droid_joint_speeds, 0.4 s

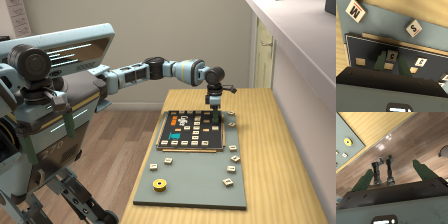R joints 163 50 -87 114 -51 109 -109, 367 -227 1136, 0 0 -100, 0 -100 0, 110. L joints 114 77 -84 83 90 -87 25, 491 565 845, 2 -3 -100, 34 -94 3, 33. Torso joints 340. Base. Camera 929 -628 1505, -45 78 -44, 88 47 -7

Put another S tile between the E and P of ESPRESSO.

[0.00, 0.00, 0.00, 0.00, 0.00, 0.00, 0.00, 0.00, 0.05, -0.02, 0.04, -0.01, -0.01, -0.11, -0.01, 0.70, 0.000, 0.000, 0.000, 0.000]
